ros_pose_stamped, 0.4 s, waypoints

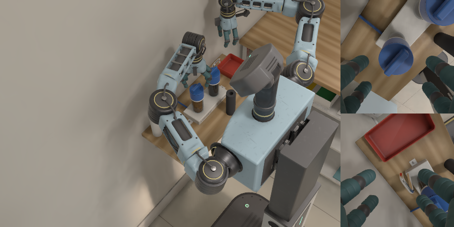R 457 -375 1071, 0 0 -100, -83 56 0, 49, tips 19 -33 131, 19 32 131, -19 32 131, -19 -33 131. L 434 -135 1042, 0 0 -100, -78 -63 0, 66, tips 19 41 131, 19 -41 131, -19 -41 131, -19 41 131. Base. Camera -308 690 2407, 43 -38 -82, -76 -65 -10
right_pose: {position: {x: 0.4571, y: -0.3749, z: 1.0712}, orientation: {x: -0.469, y: 0.883, z: 0.001, w: 0.001}}
right_gripper: {position: 0.0491}
right_thumb: {thumb_x: 0.0186, thumb_y: -0.0328, thumb_z: 0.1310}
right_index: {index_x: 0.0186, index_y: 0.0325, index_z: 0.1312}
right_middle: {middle_x: -0.0186, middle_y: 0.0325, middle_z: 0.1312}
right_ring: {ring_x: -0.0186, ring_y: -0.0326, ring_z: 0.1312}
left_pose: {position: {x: 0.4338, y: -0.1353, z: 1.0424}, orientation: {x: -0.901, y: 0.433, z: 0.002, w: 0.001}}
left_gripper: {position: 0.0664}
left_thumb: {thumb_x: 0.0186, thumb_y: 0.0413, thumb_z: 0.1311}
left_index: {index_x: 0.0186, index_y: -0.0413, index_z: 0.1312}
left_middle: {middle_x: -0.0186, middle_y: -0.0413, middle_z: 0.1312}
left_ring: {ring_x: -0.0186, ring_y: 0.0407, ring_z: 0.1307}
base: {forward: 0.0000, left: 0.0000, turn_left: 0.000}

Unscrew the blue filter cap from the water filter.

right_pose: {position: {x: 0.4573, y: -0.3749, z: 1.0711}, orientation: {x: -0.469, y: 0.883, z: 0.001, w: 0.001}}
right_gripper: {position: 0.0497}
right_thumb: {thumb_x: 0.0186, thumb_y: -0.0339, thumb_z: 0.1310}
right_index: {index_x: 0.0186, index_y: 0.0329, index_z: 0.1312}
right_middle: {middle_x: -0.0186, middle_y: 0.0329, middle_z: 0.1312}
right_ring: {ring_x: -0.0186, ring_y: -0.0330, ring_z: 0.1312}
left_pose: {position: {x: 0.4358, y: -0.1342, z: 0.9838}, orientation: {x: -0.904, y: 0.427, z: 0.002, w: 0.002}}
left_gripper: {position: 0.0528}
left_thumb: {thumb_x: 0.0186, thumb_y: 0.0335, thumb_z: 0.1312}
left_index: {index_x: 0.0186, index_y: -0.0340, index_z: 0.1312}
left_middle: {middle_x: -0.0186, middle_y: -0.0340, middle_z: 0.1312}
left_ring: {ring_x: -0.0186, ring_y: 0.0329, ring_z: 0.1307}
base: {forward: -0.0001, left: 0.0000, turn_left: 0.000}
